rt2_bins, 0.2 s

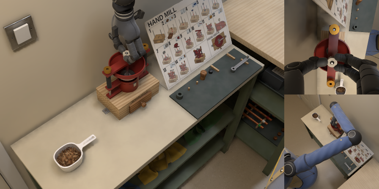R 770 -196 230, 0 -1 -100, -97 26 0, 15, tips 0 -21 158, 15 16 160, -15 17 160. Base. Camera 243 515 1095, 34 -53 -78, -84 -55 0

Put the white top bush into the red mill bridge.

0 128 128 124 128 128 128 254 128 128 129 128 128 128 128 127 127 128 128 128
